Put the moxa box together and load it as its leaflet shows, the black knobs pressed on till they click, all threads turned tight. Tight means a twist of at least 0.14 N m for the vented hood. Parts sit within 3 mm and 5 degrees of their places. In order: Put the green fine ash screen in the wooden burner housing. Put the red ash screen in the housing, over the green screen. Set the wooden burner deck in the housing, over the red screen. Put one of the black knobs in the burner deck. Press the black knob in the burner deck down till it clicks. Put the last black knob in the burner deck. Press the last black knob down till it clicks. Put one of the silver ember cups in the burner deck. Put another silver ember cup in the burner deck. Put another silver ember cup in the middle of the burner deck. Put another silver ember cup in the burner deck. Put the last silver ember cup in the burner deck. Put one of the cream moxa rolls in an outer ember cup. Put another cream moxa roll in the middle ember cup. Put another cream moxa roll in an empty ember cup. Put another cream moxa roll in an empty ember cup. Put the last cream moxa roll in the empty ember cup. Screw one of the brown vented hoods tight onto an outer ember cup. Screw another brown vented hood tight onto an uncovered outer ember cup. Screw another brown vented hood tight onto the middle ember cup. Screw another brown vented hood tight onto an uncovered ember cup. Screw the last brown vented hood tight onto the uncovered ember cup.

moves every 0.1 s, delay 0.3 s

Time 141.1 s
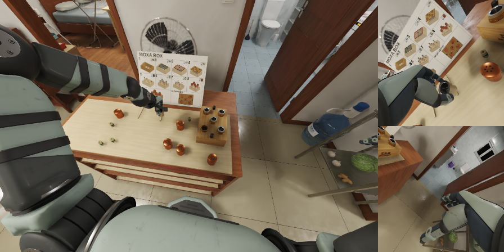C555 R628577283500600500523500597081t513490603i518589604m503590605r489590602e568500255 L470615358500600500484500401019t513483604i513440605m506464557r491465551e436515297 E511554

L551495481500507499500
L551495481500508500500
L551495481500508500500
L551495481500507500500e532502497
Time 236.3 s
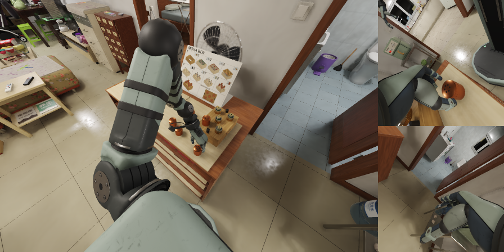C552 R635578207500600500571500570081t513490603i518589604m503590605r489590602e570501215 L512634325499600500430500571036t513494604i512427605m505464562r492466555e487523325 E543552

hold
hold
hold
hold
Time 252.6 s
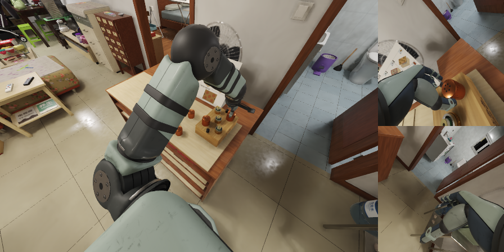C552 R635578207500600500571500570081t513490603i518589604m503590605r489590602e570501215 L558616368500600499474499403036t513494604i513427605m505463562r492466555e507522311 E543552

L500502498500450500500
L499502498499454500500
L500501497499465499500
L501501496500482499500
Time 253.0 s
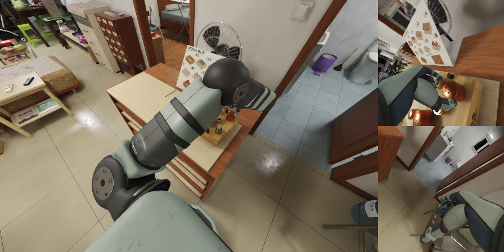C552 R635578207500600500571500570081t513490603i518589604m503590605r489590602e570501215 L557615369500600501547501412036t513494604i513427605m505463562r492466555e522536305 E543552

hold
L497499499
hold
L498502500t500496500i500503500
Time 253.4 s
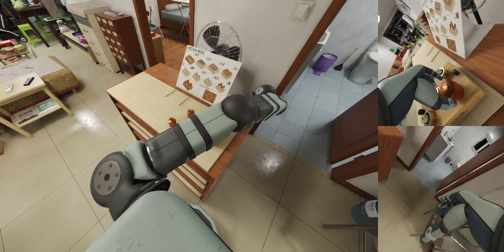C552 R635578207500600500571500570081t513490603i518589604m503590605r489590602e569501215 L558616368500600500573500432036t513494604i513427605m505463562r492466555e529550303 E543552

L497507500t500494500i500505500
L497509500
L497508500t500495500i500505500
L498505499i500505500
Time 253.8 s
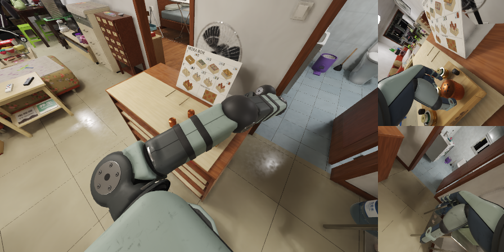C552 R635578207500600500571500570081t513490603i518589604m503590605r489590602e569501215 L558617368500600501573500432032t513491604i513430605m505463562r492466555e529551303 E543552

L498502499t500500501i500505500
Li500501500
Lt500495500i500505500r500500499
Lt500490499i500509499m500500497r500500497
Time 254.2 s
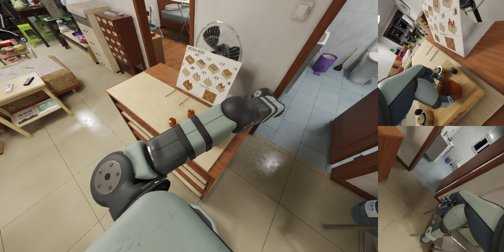C552 R635578207500600500571500570081t513490603i518589604m503590605r489590602e570501215 L558619368500600500573500432027t513488605i513434606m505463562r492466555e529552304 E543552

Lt501488498i501511498
L497500500500507500500i501511498r500500498
L496500501499523500500t500488498i501513498m500500497r500500498
L497500501499536500500r500500498
L498499501500545500500m500500497r500500498e466455518
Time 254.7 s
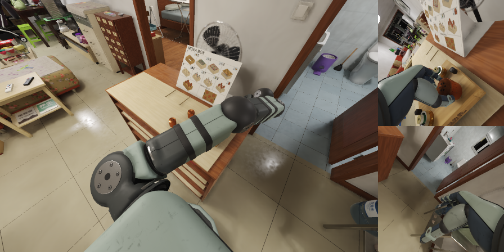C552 R635578207500600500571500570081t513490603i518589604m503590605r489590602e569501215 L558619368500600500570500429025t513487605i513436605m505463559r492466553e528550304 E543552

L499499500500552500500
L499500500500555499500m500500498r500500498
L499500499500556499500
L499500499500556500500t499487498m500500498r500499498
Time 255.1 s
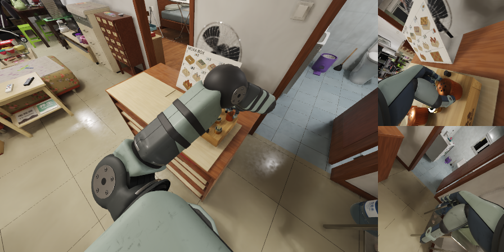C552 R635578207500600500571500570081t513490603i518589604m503590605r489590602e569501215 L558619368499600500517500401025t513487605i512437605m505463556r492466550e515531311 E543552

L499500500500556500500
L498500500500556500500
L498500500500556500500
L498500501500556500500m500499499r500499499
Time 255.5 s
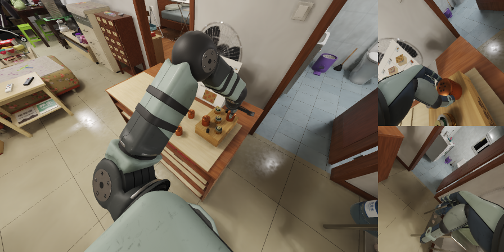C552 R635578207500600500571500570081t513490603i518589604m503590605r489590602e570501215 L558620368499600500441499419025t512487605i512436605m505463554r492465548e499523319 E543552

L498500500500557500500
L499500500500557500500
L499500500500556500500
L499500499500556500500
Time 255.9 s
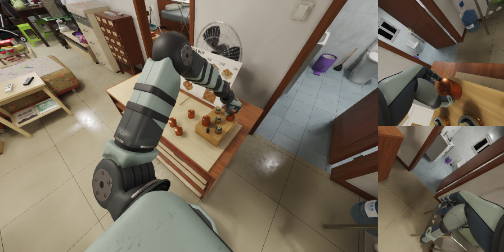C552 R635578207500600500571500570081t513490603i518589604m503590605r489590602e570501215 L559620368500600500401500487025t512487605i512436605m505462553r492464547e490530329 E543552

L499501499501555501500e514566516
L498501500500541501500
L497500500499519500500e507530503
hold
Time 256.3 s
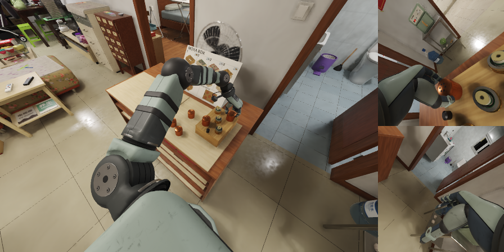C552 R635578207500600500571500570081t513490603i518589604m503590605r489590602e570501215 L559620367500600501421499562025t513487605i512437605m505462553r492464547e493550337 E543552

hold
hold
hold
Lt500491499i502509499
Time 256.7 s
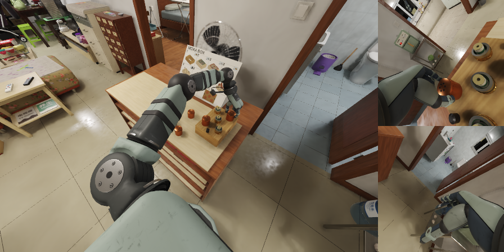C552 R635578207500600500571500570081t513490603i518589604m503590605r489590602e570501215 L558619368500600500433500574025t513487604i512436605m505462553r492464547e494557338 E543552

L498499499t500498500i501503500
Lt500501500i499500500
Li499500500
Lt500501500i500499500
L499497499500499500500t500501500
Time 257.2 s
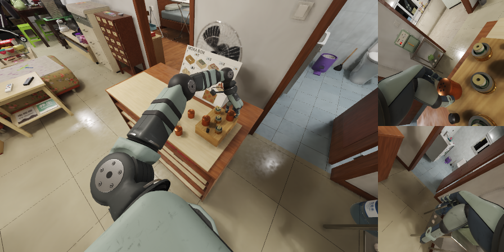C552 R635578207500600500571500570081t513490603i518589604m503590605r489590602e570501215 L558619368500600500433500574026t512487605i513435606m505462553r492464547e494557338 E543552

L499492499500492500500t500504500i500497500
L499488499500483500500t500506500i500493500m500501503r500501503
L499489499500467500500i500494500m500500505r500502505
L499495498500454500500m500500505r500502505
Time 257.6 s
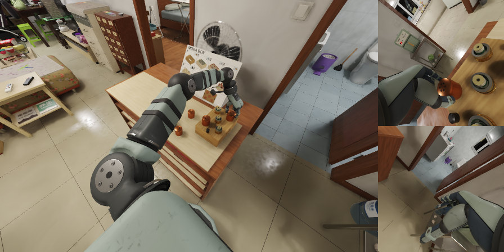C552 R635578207500600500571500570081t513490603i518589604m503590605r489590602e570501215 L558618368500600499430500571029t512489605i512433606m505462553r492464547e494554338 E543552

L498498499501447499500i501500500m500500505r500501505
L499499499501445499500m500501504
L499499500500444500500m500501504
L499500500500444500500r500500501e507476481
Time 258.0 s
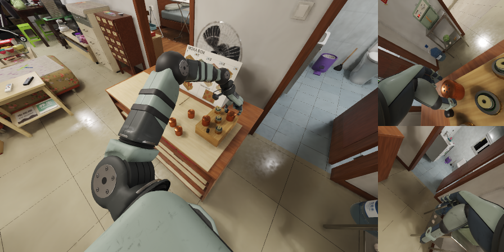C552 R635578207500600500571500570081t513490603i518589604m503590605r489590602e570501215 L558616368500600500400500509037t512494605i513427606m505463559r492467554e488535333 E543552

L500499499500444500500
L500499499500444500500
L500499499501444500500
L501499499501443500500
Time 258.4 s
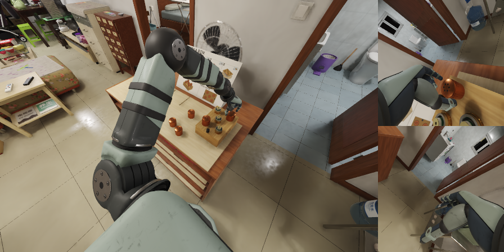C552 R635578207500600500571500570081t513490603i518589604m503590605r489590602e570501215 L558616368500600499419499442036t512494605i513427606m505463562r492467555e490524325 E543552

L501499499500443499500
L501500499500444499500
L500501499500447500500
L499502498499450500500
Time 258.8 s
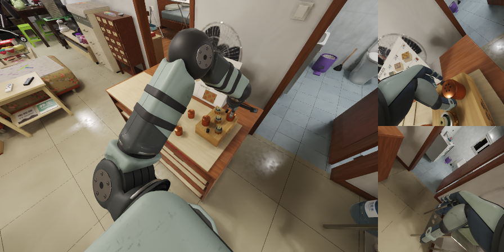C552 R635578207500600500571500570081t513490603i518589604m503590605r489590602e570501216 L558616368500600500486500401036t512494605i513427606m505463562r492467555e506525315 E543552

L500501497499463500500
L500500497500481500500
L499500498
hold
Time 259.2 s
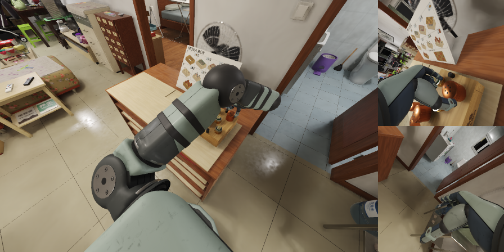C552 R635578207500600500571500570081t513490603i518589604m503590605r489590602e569501215 L558616368500600500552500414036t512494605i513427606m505463562r492467555e522540309 E543552

hold
hold
L499505500t500499500
L498509500t500496500i499503500
